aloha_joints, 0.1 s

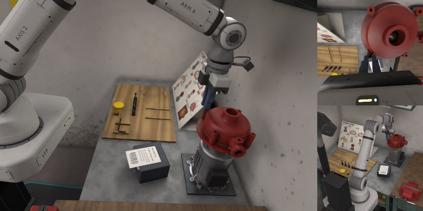R joints -9 35 79 0 66 -3, 664 95 295, 0 0 -100, 20 -98 0, 10. Torso joints 476. Base. Camera 507 -429 637, 1 82 -58, 99 7 11
[-0.156, 0.604, 1.382, 0.000, 1.157, -0.046, 0.09, 0.476, 0.000, 0.000, 0.000]

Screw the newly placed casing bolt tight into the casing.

[-0.156, 0.604, 1.383, 0.000, 1.157, -0.046, 0.00, 0.476, 0.000, 0.000, 0.000]
